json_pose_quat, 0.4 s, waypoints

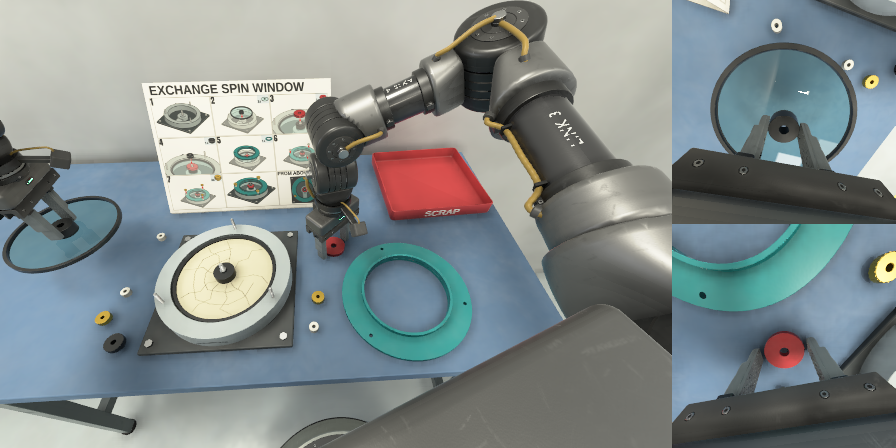R 494 -179 13, 0 0 -100, -40 92 0, 62. L 670 323 114, 0 0 -100, -96 28 0, 40. Base. Camera 124 -30 527, 62 -26 -74, -39 -92 0
{"right": {"position": [0.494, -0.179, 0.013], "rotation": [0.000, 0.206, -0.979, 0.001], "gripper": 0.062}, "left": {"position": [0.670, 0.323, 0.114], "rotation": [0.002, 0.600, -0.800, 0.000], "gripper": 0.040}, "base": [0.000, 0.000, 0.000]}

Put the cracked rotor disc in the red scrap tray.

{"right": {"position": [0.493, -0.168, 0.065], "rotation": [-0.001, 0.206, -0.978, 0.001]}, "left": {"position": [0.670, 0.323, 0.115], "rotation": [0.001, 0.599, -0.800, 0.001], "gripper": 0.030}}
